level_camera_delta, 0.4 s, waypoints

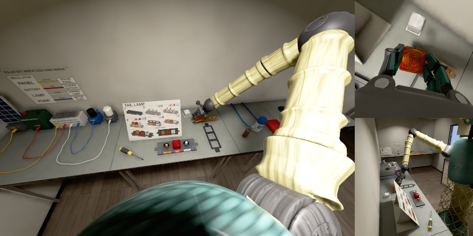R 167 680 686, -20 86 46, 92 -1 40, 55. Base. Head -22 46. Camera 807, 0 72 69, 100 0 0

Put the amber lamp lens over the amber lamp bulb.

R412481380500514500494 B500500500 E500500
